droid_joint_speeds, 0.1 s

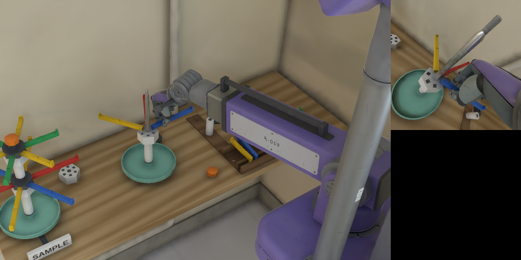R joints -12 84 39 -9 -48 14, 666 124 164, 0 -1 -100, 100 2 0, 7, tips 14 36 122, 24 57 122, 5 58 122, -8 28 65, -17 31 56. Torso joints 660. Base. Camera -457 808 1297, 61 -44 -66, -56 -83 3

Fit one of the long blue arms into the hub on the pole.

[0.18, -0.01, 0.043, 0.82, 0.10, -1.29, 1.00, 0.000, 0.000, 0.000, 0.000, 0.000, 0.000, 0.000, 0.000, 0.000, 0.000, 0.000, 0.000, 0.000, 0.000, 0.000, 0.000, 0.000, 0.000, 0.00]
